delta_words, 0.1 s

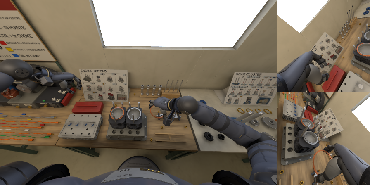R 113 502 276, 3 100 7, -70 -3 71, 88, tips 15 -5 125, 24 99 125, 6 98 125, -10 41 62, -22 40 56. L -359 387 353, 0 100 0, -44 0 -90, 24, tips 15 -27 124, 24 -67 125, 6 -67 125, -10 -40 66, -22 -39 59. Base. Head 2 49. Camera 740, 0 76 65, 100 0 0

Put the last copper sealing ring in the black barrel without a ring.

R left 26 up 47 away 13 ccw 5 close 15t501504501i500497501m500499500r500500500l500500500 L right 0t500500500i500500500m500501500r500500500l500500500
